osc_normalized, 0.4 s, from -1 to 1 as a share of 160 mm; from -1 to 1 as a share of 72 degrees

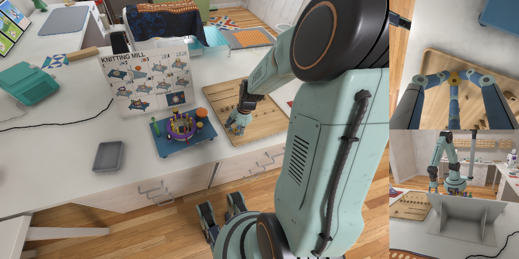R 375 -121 33, -1 1 -100, 99 -12 -1, 21, tips 0 -18 146, 16 9 147, -17 10 147. Camera 50 189 642, 53 -16 -83, -30 -96 0

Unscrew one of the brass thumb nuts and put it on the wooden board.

[-0.001, -0.001, -0.027, 0.000, 0.000, 0.000, 0.91, 0.000, 0.000, 0.000, 0.008, 0.011, 0.007, -0.012, 0.007, 0.006]
